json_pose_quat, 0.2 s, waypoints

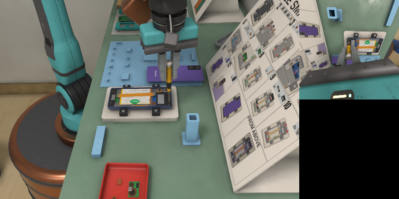R 513 -205 981, 0 1 -100, -82 -57 -1, 15. Camera 679 -702 1364, -30 69 -66, 93 37 -3
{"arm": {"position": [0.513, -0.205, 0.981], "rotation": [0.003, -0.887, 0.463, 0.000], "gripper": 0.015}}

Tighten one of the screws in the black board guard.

{"arm": {"position": [0.513, -0.206, 0.979], "rotation": [0.000, -0.943, 0.333, 0.001], "gripper": 0.000}}
